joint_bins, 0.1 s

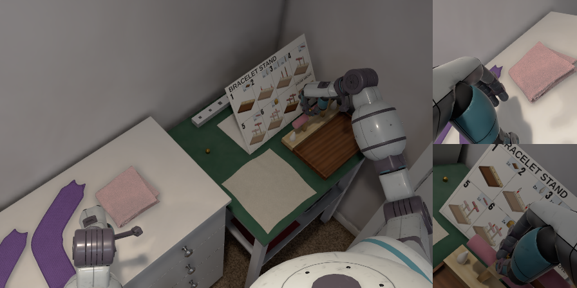R joints 32 43 13 86 60 -82 -36, 671 -589 163, 3 0 -100, 90 43 3, 1, tips 23 47 152, 30 63 152, 5 73 155. L joints 32 29 -8 134 26 -109 27, 559 242 265, -1 0 -100, -100 0 1, 60, tips 21 -18 153, 30 -98 154, 6 -98 154. Torso joints 539. Base. Camera 42 192 1364, 47 -28 -83, -51 -86 0

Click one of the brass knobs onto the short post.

127 128 128 128 128 129 127 0 127 123 130 129 131 129 128 131 129 128 128 128 128 128 128 128 129 128 128 128 128 128 128 128 128 128 128 128 128 128
